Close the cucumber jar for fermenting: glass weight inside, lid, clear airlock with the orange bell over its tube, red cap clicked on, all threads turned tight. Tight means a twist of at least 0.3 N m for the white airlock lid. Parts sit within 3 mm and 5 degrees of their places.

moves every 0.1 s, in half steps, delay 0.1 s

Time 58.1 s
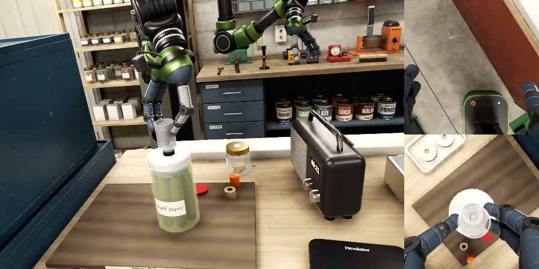C522 R478555396476595481426495567028t500479644i512523647m488524646e465535497 L596558557528592473430500428126t500575645i512426647m488426647e527546626

R496524501
R497530503
R496536501
R496540499
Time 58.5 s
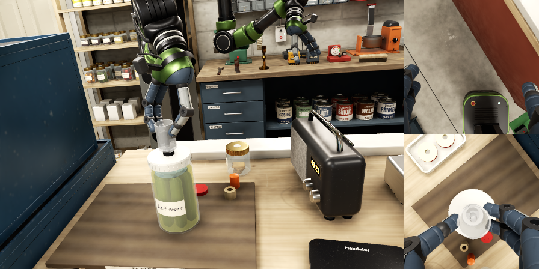C522 R478556396476595480426496567028t500479644i512523646m488524646e465535497 L596558558528592472430500428126t500575645i512426647m488426647e527546626

R496540499t500534482i500472488m500472489
hold
hold
R494536500
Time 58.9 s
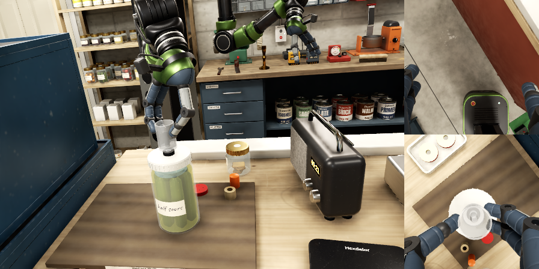C522 R478556396476595479426496567028t500480643i512524646m488525645e465535498 L596558558528592472430500428126t500575645i512426647m488426647e527546626

R494526500
R494514502
R494512502
hold
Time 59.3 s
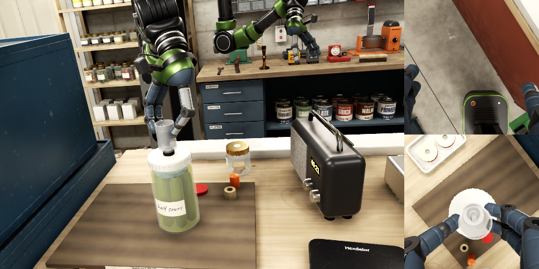C522 R478556396476595480426495567028t500480643i512524646m488525646e466535497 L596558558528592472430500428126t500575645i512426647m488426647e527546626

hold
hold
R494506502t500525489i500477493m500477493
R494498502t500509497i500492498m500492498
R496496501t500499500i500501500m500501500
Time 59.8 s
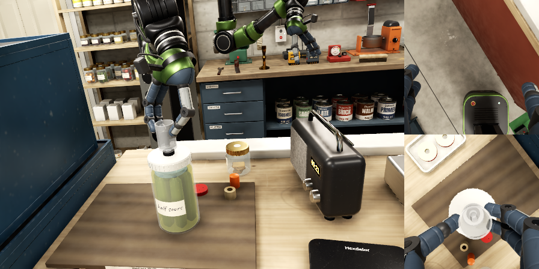C522 R478556396476595480426495567028t500479643i512524646m488525646e465535497 L596558557528592473430500428126t500575645i512426647m488426647e527546626

R496490501t500499500i500502500m500502500
R496464501t500498500i500503500m500503500
R500440506t500497500i500504500m500504500
R523444528t500490501i500507500m500508500
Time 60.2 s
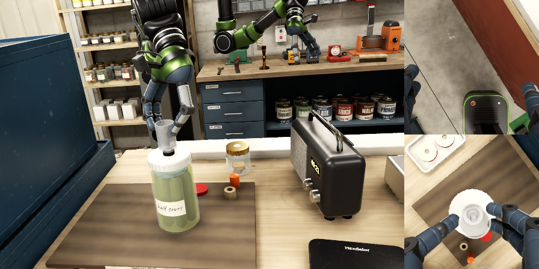C522 R478553396476595481426495567035t500476644i512527646m488528646e465535497 L596558557528592473430500429126t500575645i512426647m488426647e527546626

R549468552500498500500t500489501m500506500
R570508570500494500500t500492501m500503500
R579540578500492500500
R579564580497488499500t500499501
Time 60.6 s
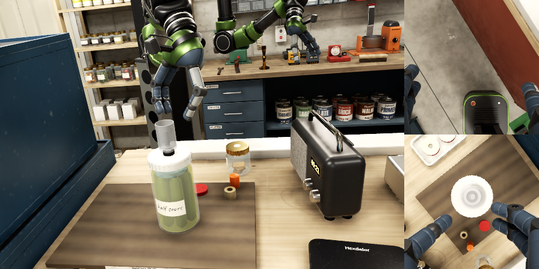C522 R485549403476595480425495566051t500466645i512533646m488534646e467536499 L596558557528592473430500428126t500575645i512426647m488426647e527546626

R577576579497486499500
R572582576497482499500
R569588573499480498500
R567592569499476496500
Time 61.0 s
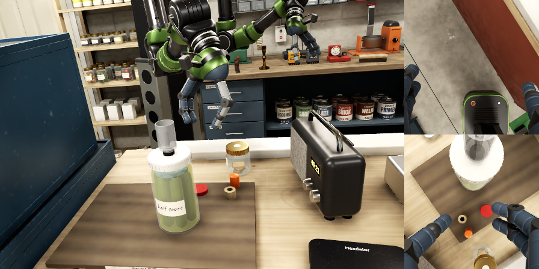C522 R497561415478595477420496560052t500465646i512533646m488534646e468541512 L596558557528592473430500428126t500575645i512426647m488426647e527546626

R565596568499472496500
R562600565496470495500
R556600558496468495500
R542594548496470495500
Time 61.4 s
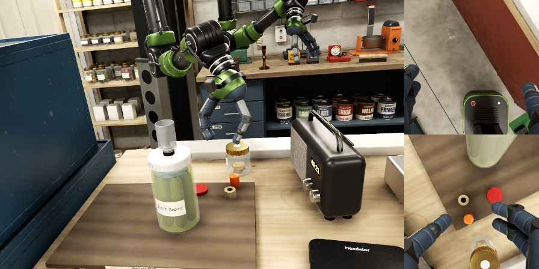C522 R508577425483595473412498547052t500465646i512533646m488534646e466544523 L596558557528592473430500428126t500575645i512426647m488426647e527546626

R530584535497472497500
R517558520
R507532510499488498500
hold
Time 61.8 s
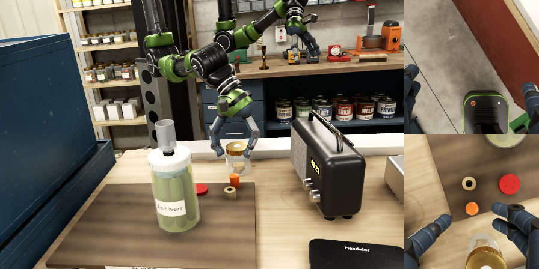C522 R513588430488595470406499535052t500465646i512533646m488534646e464545530 L596558557528592473430500428126t500575645i512426647m488426647e527546626

hold
hold
hold
R497512497511500496500t500504500i500496501m500496501
R495526489522500491500t500505500i500491501m500490501
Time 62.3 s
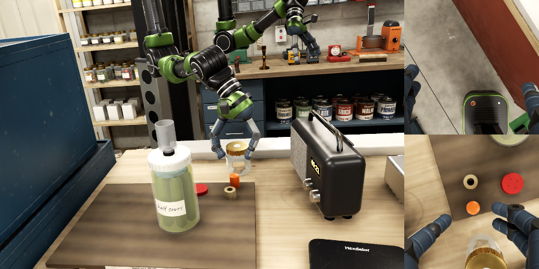C522 R513590430490595470406500533052t500465646i512533646m488534646e463545530 L596558557528592473430500428126t500575645i512426647m488426647e527546626

R493538485532500488500t500505500i500495500m500494500
R493544485536500487500t500505500i500494500m500495500
R494544487536500487500t500505500m500497500
R495544491534500487500t500508498i500493499m500493499
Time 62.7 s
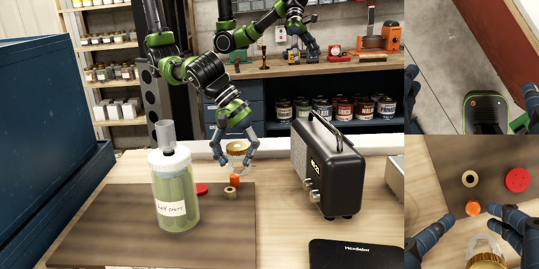C522 R513595429494599484406500533039t500471646i512527647m488527647e465544523 L596558557528592473430500429126t500575645i512426647m488426647e527546626

R497538497524500490500t500502500i500499500m500498500
R498532501
R499520503t500499501
hold
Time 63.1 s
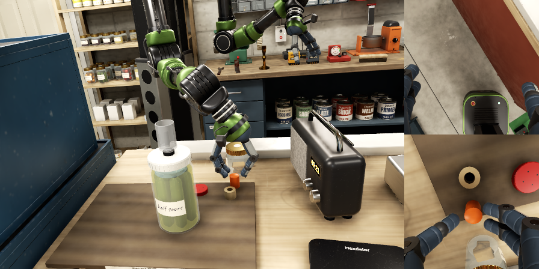C522 R512602428500600499406500533031t500475645i512523647m488523646e467542516 L596558557528592473430500429126t500575645i512426647m488426647e527546626

hold
hold
hold
R499500503t500506500i500494500m500495500
hold
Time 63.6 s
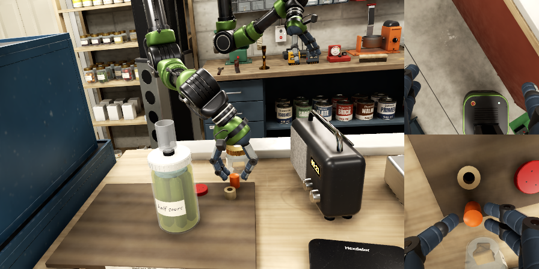C522 R512603428500600500406500533031t500475646i512524647m488523647e467542516 L596558557528592473430500428126t500575645i512426647m488426647e527546626

R499500503t500506500i500494500m500495500
Rt500506500i500494500m500495500
Rt500506500i500494500m500495500
Rt500502499i500498499m500499499
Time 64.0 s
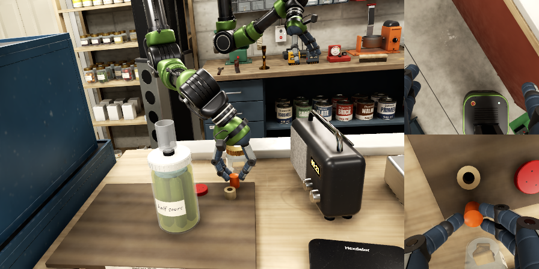C522 R512604428500600499406500533019t500482646i512517647m488518647e467542516 L596558557528592473430500428126t500575645i512426647m488426647e527546626

Rt500505497i500496498m500496498
R499496503t500509496i500493497m500493498
R498480501500502500500t500512495i500491496m500492497
R498456501t500511496i500491497m500492497
